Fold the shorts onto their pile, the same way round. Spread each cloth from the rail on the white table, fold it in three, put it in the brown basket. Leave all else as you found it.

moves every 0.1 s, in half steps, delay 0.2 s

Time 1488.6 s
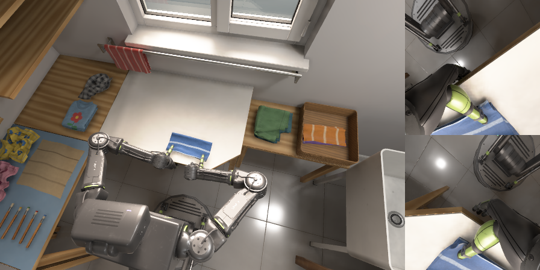C567 R476779319519560578486580442096t515489623i521603625m504603626r488604622l472602603e536713280 L431778336520560578514420558096t515511623i521397625m504397626r487396621l472397603e359712328

R500500500t501505501
R498500496t501506501 L498500496
R497500490 L497500488t500495501
R497502486 L496500484
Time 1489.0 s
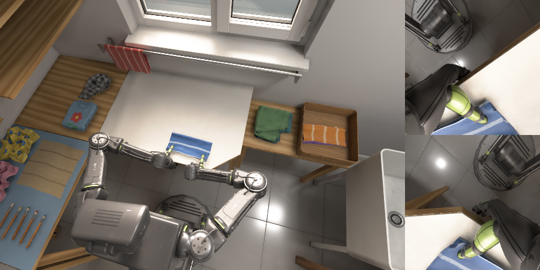C567 R476779319519559578486581442096t515490623i521603625m504603626r488604622l472602603e536713280 L431778335520560578514420558096t515511623i521397625m504397626r487396621l472397603e359712328

R498502484 L496500482
R496502482 L494500482t500494502
R496502482t499504501 L494500482
R496500482 L494500482
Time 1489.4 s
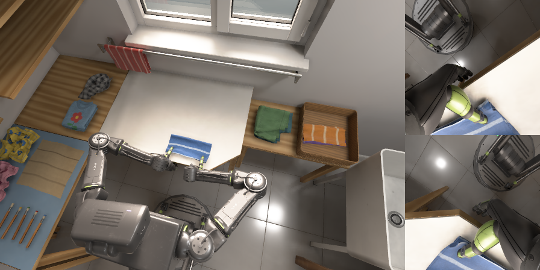C567 R476779316519559579486581443096t516491623i521603625m504603626r488604622l472602603e536714280 L431778332520559578514420558096t515511623i521397625m504397626r487396621l472397603e359712328

R496500484 L496498482t501493502
R496502484 L496500482t501492502
R496500484 L496500482
R496500484 L494500482
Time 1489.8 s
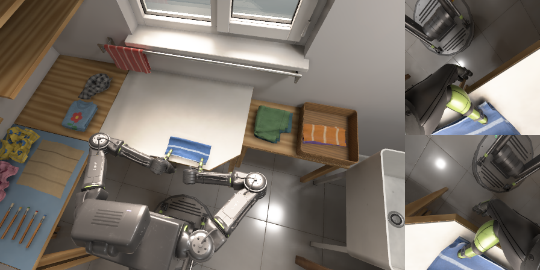C567 R475779313518559578486580442096t515490623i521603625m504603626r488604622l472602603e536714280 L430778329520559578514420558096t515511624i521397625m504397626r487396621l472397603e359713328

R496500484 L494500482
R496500484 L494500482t500492501
R496500484 L494500480
R496500484 L494500482t500494501
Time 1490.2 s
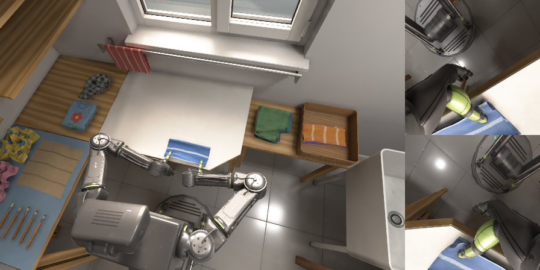C567 R474779311518559578486580442096t515490623i521603625m504603626r488604622l472602603e536715280 L429778326520559578514419558096t515510624i521397625m504397626r487396621l472397603e360713328

R494502484 L496500482t500495501
R494500484 L496500482
R496500484 L494500482
R497500486 L494500482
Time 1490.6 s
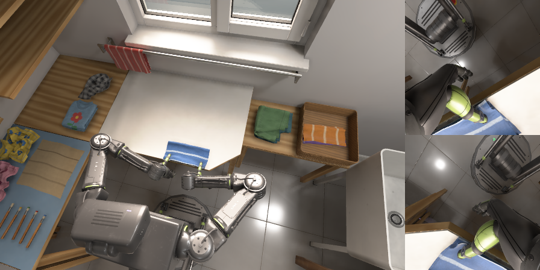C567 R473779308519559578486580442096t515490623i521603625m504603626r488604622l472602603e536716280 L428778322520559578514420558096t515510623i521397625m504397626r487396621l472397603e360714328

R497500486 L496500482
R496500484 L496500482
R496500484 L494500482t500495501
R497500486 L494500484
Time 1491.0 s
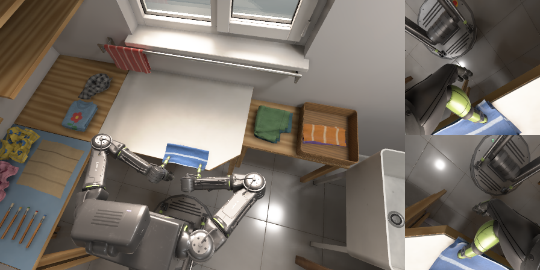C567 R473779305518559578486580442096t515490623i521603625m504603626r488604622l472602603e536717280 L427778318520559578514420558096t515510623i521397625m504397626r487396621l472397603e361715328

hold
hold
hold
R500488502498502500500t500506502i500488500m500490499r500490500l501492504 L502488500498500500500t500494502i500512501m500510500r500511500l501508504
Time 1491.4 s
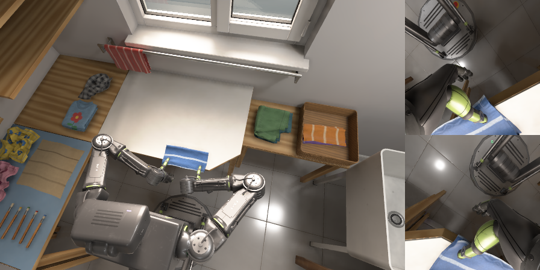C567 R472779303518559578486580442096t515490623i521603625m504603626r488604622l472602603e535717280 L427778317520559578514419558096t515510623i521397625m504397626r487396621l472397603e361716328

R501478506t500505502i500486501m500489500r500489500l501491504 L502476504496498502500t500495502i500514501m500511500r500512500l501509505
R501476506t500503501i500488500m500489500r500489500l500491504 L503476506500498500500t500497501m500511500r500512500l500510504
R500480504504500498500t500502500i500502500m499500500 L502480504506500499500t500501500r500504500l500507503
R500486502510500497500t500509501i500500501m499500500r500496500l500498501 L500484502510500499500t500493501i500498500m501500500r500503500l500502501
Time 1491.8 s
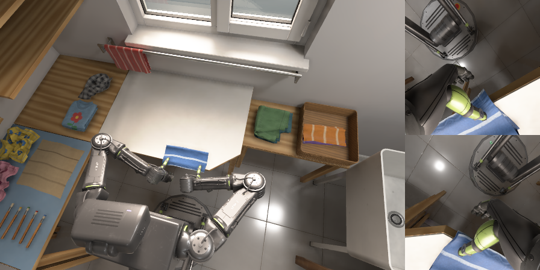C567 R473776304519560578486580442082t515494625i521590626m504593626r488593622l473594607e536715281 L427775318519560578514420559081t515505625i521410626m504408626r487408621l473407607e361713328

R500488502514500497500t500503500i500496500m500495500r500496500l500495501 L500486502512500497500t500497500i500502500m500504500r500505500l500504501
R500488502516500496500t500510500i500498500m500495500r500496500 L500488504516500494500t500490499i500502499m500505499
R500490502520500494500t500508499i500500499m501495500r500496500 L500490504520500494500t500493499m500505500
R500492502524500494500i500498499m500496500r500498500 L500492502524500494500t500492499i500503500
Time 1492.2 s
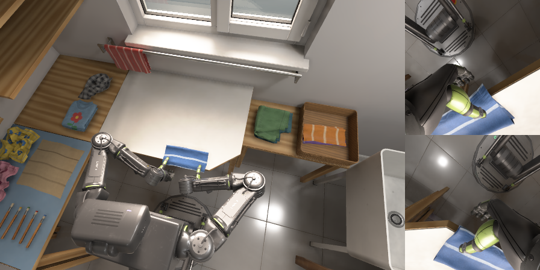C567 R473773306520552583488585449073t515501625i521588626m504589625r488588622l472588609e535715282 L427772319520553583512415551073t515500625i521412626m504412625r487413622l473412609e362713328

R500494500524500494500t500502500i500497500 L500492502526500494500t500494500i500506500m500503500
R500496500524500494500t500501500i500499500m500499500 L500494502526500494500t500498500i500502500m500501500
R500496500526500494500t501512499i500495500m500497499 L500496500526500494500
R500498500526500494500t500499500i500501500m500499500 L500498500524500494500m500499500
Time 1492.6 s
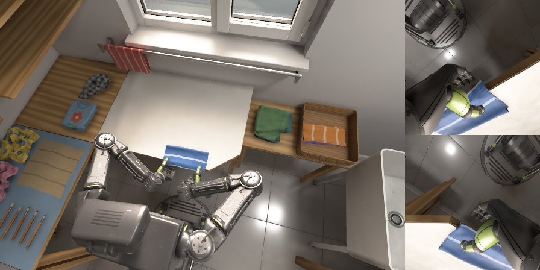C567 R473771307522536591492593465064t515507625i521587626m504586626r488586622l472587609e532717283 L428770320522535591508406534060t515491624i521417625m504416625r487414622l472412609e366715328

R498500498526500494500t500508500i500494500m500497500 L500498500524500494500
R500500498524500494500t500495500i500501500m500501500 L500500500524500496500
R500500500520500494500t500497500 L500500500522500496500
R500500500518500494500i500502500m500502500 L500500500518500496500
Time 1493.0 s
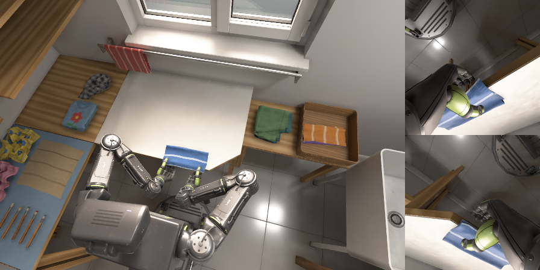C567 R473770307524517596496599483055t515514625i521583626m504584625r488586622l472587609e528722285 L428769321523517596504401517062t515492624i521415625m504415625r487414622l472412609e371718328

R500500500516500496500 L498500502514500497500
R500500498512500497500 L500500500510500497500
R500498498 L500498498508500497500
R498498500502500500500
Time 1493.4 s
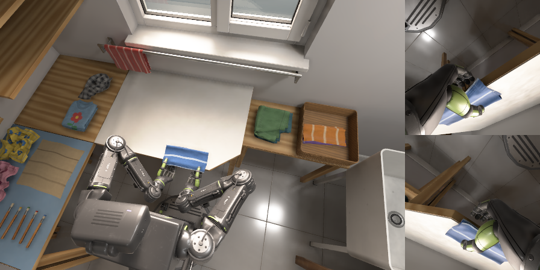C567 R473770307524506597499600494061t515509625i521585626m504585625r488586622l472587609e526724286 L428769321524506597501400506062t515492624i521415625m504415625r487414622l472412609e373720328

hold
R500498498
hold
Rt500505500i500494500m500494500r500494500l500493500 Lt500494500i500507500m500506500r500506500l500506500
R500496498502498500500t500511500i500488500m500488500r500488500l500487500 L498496500t500488500i500513500m500512500r500512500l500512500
R500494498t500511500i500489500m500488500r500488500l500488500 L498494500i500512500m500512500r500512500l500512500
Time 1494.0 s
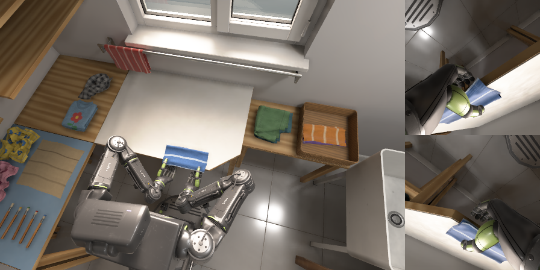C567 R473770307524504597499600496061t515509625i521585626m504585625r488586622l472587609e525725286 L428769321524504597501400504062t515492624i521415625m504415625r487414622l472413609e374721327

R500492498t500511500i500490500m500489500r500489500l500495500 L498494498502498502500t500489500m500510500r500510500l500509500
Rt500503500m500495500r500495500l500496500 L500494498t500497500i500505500
R500494498t500503500m500497500r500497500 L500494498500500500500t500497500m500503500r500503500
Rt500502499i500498499 L500494498i500501500r500505500l500505500
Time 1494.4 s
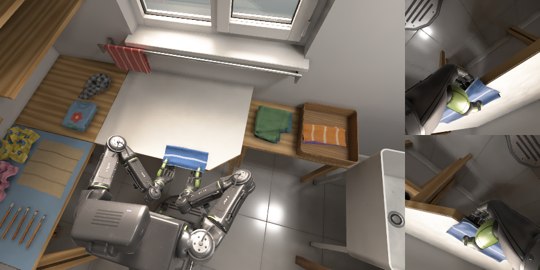C567 R473769307523504597499600497035t515521625i521572626m504571625r488572622l472575609e526724286 L428768321523503597501400503035t515479625i521428625m504428625r487428622l472426609e375721327

R498494500t501511498i500494499m500497499r500493500l500493500 Lt500490498i500504499m500503499r500506500l500506500
R498494500t500502500i500499500m500499500r500499500l501500500 L500496498t501481495i499509498m500506498
R500494498i500501500r500501500 L500494500t500499500i499500500m500501500r500499500l500499500
R500494498 L500494500t499506502i500497501m500498501r500495500l500495500
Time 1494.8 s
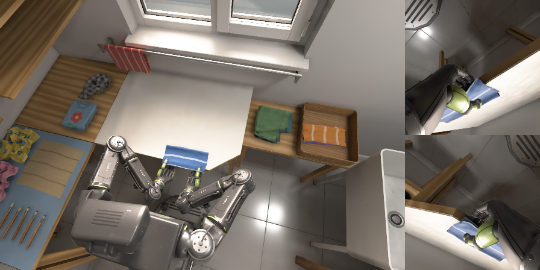C567 R473768308523504597499600497025t516527624i521567625m504568625r488567622l472569609e526724286 L428767321523504597501400504026t515473624i521432625m504432625r487434622l472432609e375720328

R500494498m500501500l500501500 L500494498
R500492500 L498492500i501497501
R500490500 L498490500t500502500
R500490500 L500488500i500499500
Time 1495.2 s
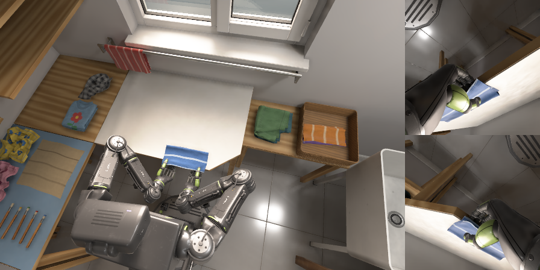C567 R473768307523504597499600496029t515525624i521569625m504569625r488570622l473572609e526724286 L428767321523504597501400504027t515474625i521432625m504432625r487431622l473429609e375720328

R500488500 L500488502
R500488498 L500488502
hold
Li500502500
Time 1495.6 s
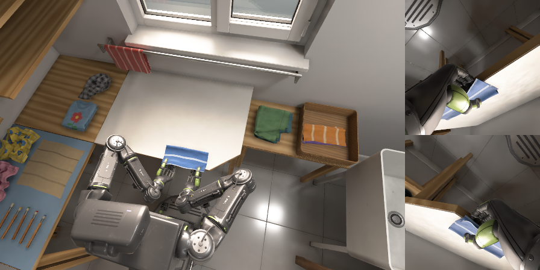C567 R474765308523503597499600497029t515525625i521569625m504569625r488570622l473572609e526722286 L428765321523504597501400504031t515476625i521429626m504431625r487430622l473428609e374719328

R498498500
Li500503500
Rt500506500i500497500m500495500r500494500l500495500 Lt500494500i500507500m500505500r500505500l500505500
L500498500
Ri500497501m500495500r500494500l500495500 L500498498i500507500m500505500r500505500l500505500
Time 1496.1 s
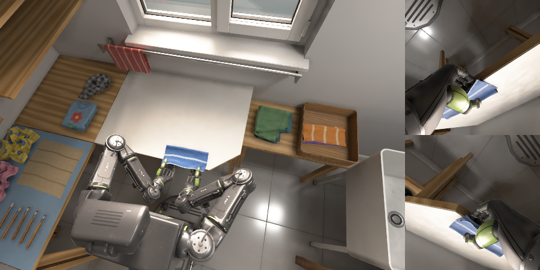C567 R473765308523504597499600497028t515526625i521568625m504569625r488569622l473571609e526722286 L428764321523504597501400504029t515475625i521431626m504432625r487431622l472429609e374719328

Rt500505500i500497501m500495500r500494500l500495500 L498498496t500495500i500506500m500505500r500505500l500505500
Rt500504500i500496500m500495500r500494500l500495500 Lt500496500i500506500m500505500r500505500l500505500
R500498498t500505500i500493500m500495500r500494500l500495500 Lt500495500i500507500m500505500r500505500l500506500
R500498500t500505500i500494500m500495500r500494499l500495500 L500498502t500495500i500507500m500505500r500505500l500506500
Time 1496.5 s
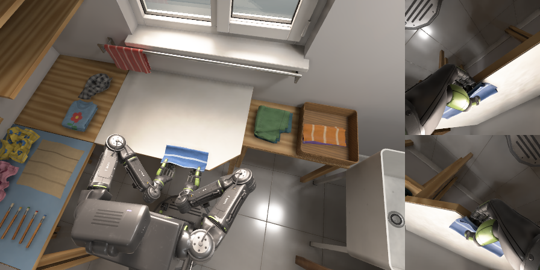C567 R474765308523504597499600497017t515532625i521565626m504562625r488562622l472565609e526722286 L428764321523504597501400504015t515469625i521438626m504438625r487437622l472435609e374719328

R500498502t500505500i500494500m500495500r500494499l500495500 L502498504t500495500i500507500m500505500r500505500l500506500
R500498504t500505500i500493500m500495500r500494500l500495500 L501498506t500495500i500507499m500506500r500506500l500506500
R503498506t500505500i500493500m500495500r500495500l500495500 L500498504t500495500i500507499m500506500r500506500l500506500
R503498506t500505500i500493499m500495500r500495500l500495500 L500498504t500494499i500506498m500506499r500506500l500506500
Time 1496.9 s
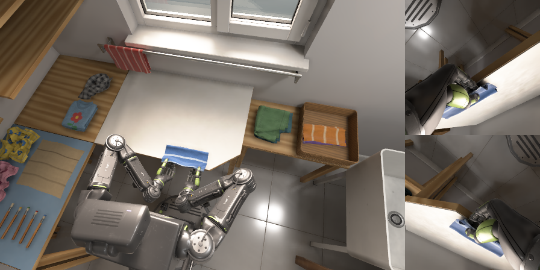C567 R474765309523504597499600496003t515538625i521557626m504555625r488553622l472558609e526722286 L428764322523504597501400504002t515463625i521447626m504445626r487444622l472443610e374718328

R500498504t500507499i500492498m500494499r500495500l500495500 L500498504t500492499m500507499r500506500l500506500
R500498502t500508499m500494499l500495500 L500498504t501491497m500503498r500505500
R500498502t501508497i499495498m500497498l500496500 Lt502481493i498510496m501505497
Rt502519493i498489496m501495497 Lt503472488i498516494m501508495
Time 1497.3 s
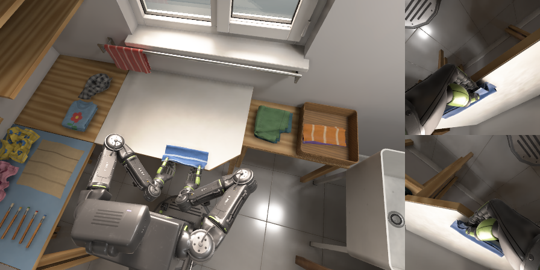C567 R474765310523504597499600496000t515538626i522553626m504552626r488547622l472551609e527721286 L428764323523504597501400504000t515463626i522448626m504448627r487451622l472450610e373717328

Rt503529488i498484494m501492496 Lt503470487i498517493
Rt504531487i498483493m501491496
Lt503470487m501509496
Ri498483493 Li498518492
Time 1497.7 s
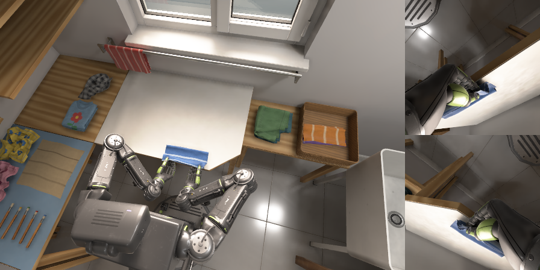C567 R474765310523504597499600497000t514540626i521552626m504551626r488547622l472549609e527721286 L428764324523504597501400504000t513461625i521448626m504448626r487453622l472451610e373717328

hold
hold
Li497517493
hold
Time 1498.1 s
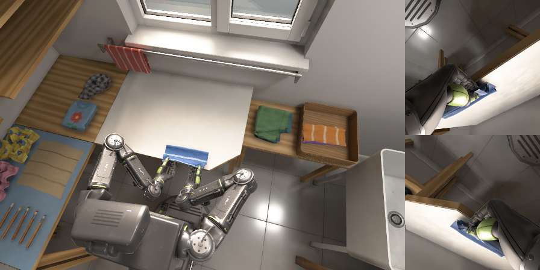C567 R474765310523504597499600497000t514540626i522552626m504551626r488547622l472549609e527721286 L428764323523504597501400504000t514461625i523448626m504447627r487453622l472451610e373717328

hold
hold
R498492500 L500492498498500500500i499517493m500510495
R498484502498500500500 L500486498
R501478506494500501500 L500478500496500500500
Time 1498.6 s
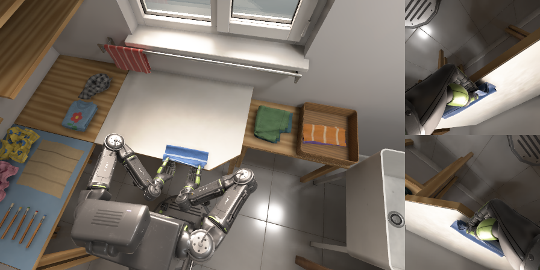C567 R474765310523504597499600497000t514540626i522552626m504551626r488547622l472549609e527721286 L428764323523504597501400504000t512461625i520448626m504447627r487453622l472451610e373717328

R501474510494502503500 L500472500494502501500
R501470514492502503500 L502468502492502503500
R502468518492500501500 L502468504492500503500
R502470516492500501500 L503468510492500501500
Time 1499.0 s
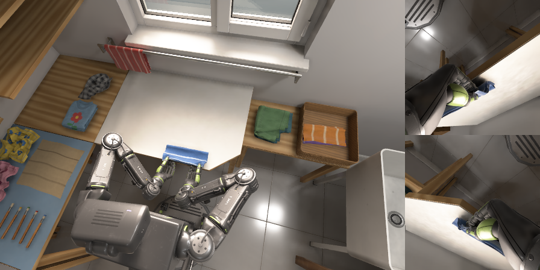C567 R474760312524508597498600493000t514540626i522552626m504551626r488547622l472549609e529716286 L429759324524508597502400508000t512461625i519449626m503448627r487453622l472451610e371713329

R503472514492500503500 L504472516492500501500
R503476510494500503500 L504480516494500503500
R503484506 L503486512
L501492506498500500500
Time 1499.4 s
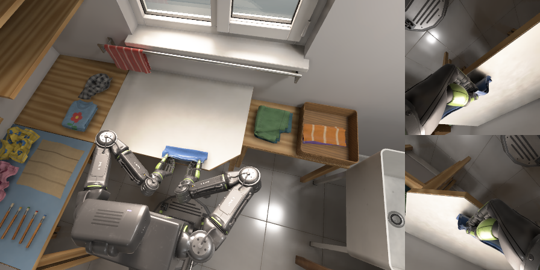C567 R475755316524514596497599486000t514540626i522552626m504551626r488547622l472549609e532710285 L429753326524515596503401514000t512461625i519449626m503448627r487453622l472451610e368708330

R500496500500500500500
hold
hold
R500498498
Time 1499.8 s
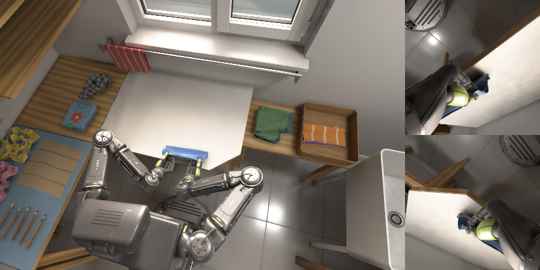C567 R475753316523515596497599486000t514540626i522552626m504551626r488547622l472549609e532709285 L430752328524516596504401516000t512461625i519449626m503448627r487453622l472451610e367707330

R500494500498500500500 L500494500
R500490504 L502490504498500500500
R503484510496500502500 L503484508496500500500
R503478514494500503500 L503476514496500502500
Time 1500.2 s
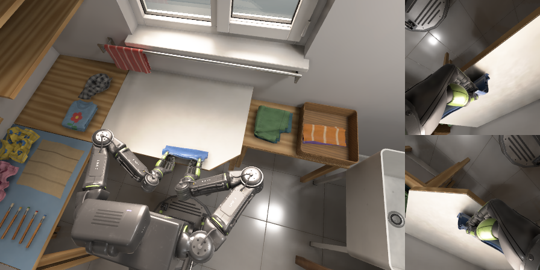C567 R475753317523516596497599485000t514540626i522552626m504551626r488547622l472549609e533709285 L430751328524517596504401516000t512461625i519449626m503448627r487453622l472451610e366706330

R504472518492500503500 L504472518494498503500
R504468522490500503500 L506470522492498503500
R504466524490500503500 L506466524492500501500
R504466524492500503500 L506466524492500501500
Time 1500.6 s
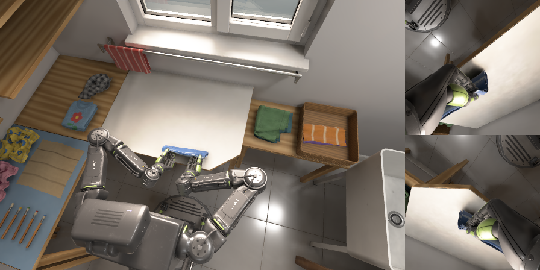C567 R476748321523522595494598479000t514540626i522552626m504551626r488547622l472549609e535703283 L431746332523522595505402521000t512461625i519449626m503448627r487453622l472451610e364701330

R506466524492500501500 L504468524492500503500
R506468524490500501500 L504468524492500503500
R506470524492500503500 L506470524492500503500
R504470522492500503500 L506472522492500503500
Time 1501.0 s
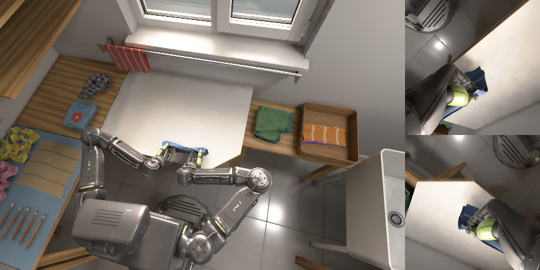C567 R478741326523529593493596472000t514540625i522552626m504551626r488547622l472549609e537698282 L432739337523528593507404527000t512461625i519449626m503448627r487453622l472451610e360696329

R504476518494500501500 L504478518494500501500
R503482512496500500500 L501482512496500500500
R501488506 L501488506496500500500
hold
